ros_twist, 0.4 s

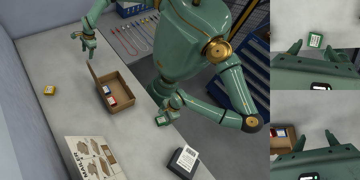R 526 -262 159, 20 3 -98, 18 -98 1, 68. L 289 291 67, 14 -3 -99, -18 -98 0, 82. Base. Camera 697 507 945, -33 -43 -84, -87 48 10

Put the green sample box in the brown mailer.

right_twist: {linear: {x: 0.000, y: 0.000, z: 0.000}, angular: {x: 0.00, y: 0.00, z: 0.00}}
right_gripper: {position: 0.068}
left_twist: {linear: {x: 0.007, y: 0.001, z: -0.089}, angular: {x: 0.00, y: 0.01, z: 0.00}}
left_gripper: {position: 0.079}
cmd_vel: {linear: {x: 0.000, y: 0.000}, angular: {z: 0.000}}
